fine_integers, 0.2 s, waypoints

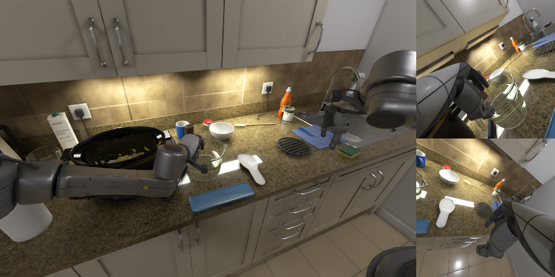R 425 -550 1211, -1 0 -100, 83 -56 -1, 31, tips 13 18 134, 16 84 135, 6 47 80, -11 43 71. L 663 -212 1080, 40 -29 -87, -71 50 -50, 50, tips 13 -18 134, 25 -84 135, 7 -84 135, -11 -84 131. Base. Camera 138 -38 1498, 78 -32 -53, -38 -92 0
42491,-55011,121081,-27693,-14692,50,3143,1313,1758,13436,1642,8391,13546,630,4651,7965,-1087,4337,7118,66254,-21242,107954,-12939,25154,-6681,4959,1326,-1802,13378,2457,-8380,13534,653,-8381,13525,-1113,-8408,13142,0,0,0

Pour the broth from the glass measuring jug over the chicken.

42465,-55027,121083,-27692,-14689,36,3141,1334,1823,13356,1641,8394,13546,674,4657,7932,-1086,4337,7124,66296,-21310,107502,-12937,25155,-6677,4846,1332,-1893,13379,2455,-8237,13535,653,-8235,13524,-1114,-8301,13141,7,-12,-2
